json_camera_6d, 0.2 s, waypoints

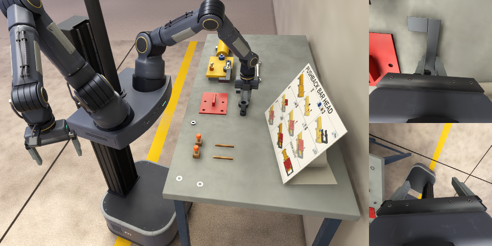R -389 103 898, 6 76 65, -96 22 -16, 110. L 307 -124 1453, 7 75 65, 98 7 -18, 23. Base. Camera 1712, -7 -76 -65
{"right": {"position": [-0.389, 0.103, 0.898], "rotation": [0.263, 0.618, -0.741, -0.963, 0.220, -0.158], "gripper": 0.110}, "left": {"position": [0.307, -0.124, 1.453], "rotation": [0.181, -0.655, 0.734, 0.981, 0.068, -0.182], "gripper": 0.023}, "base": [0.000, 0.000, 0.000]}

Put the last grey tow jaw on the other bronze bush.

{"right": {"position": [-0.389, 0.103, 0.898], "rotation": [0.263, 0.616, -0.742, -0.963, 0.220, -0.158], "gripper": 0.110}, "left": {"position": [0.307, -0.123, 1.454], "rotation": [0.181, -0.655, 0.734, 0.981, 0.068, -0.182], "gripper": 0.000}, "base": [0.000, 0.000, 0.000]}
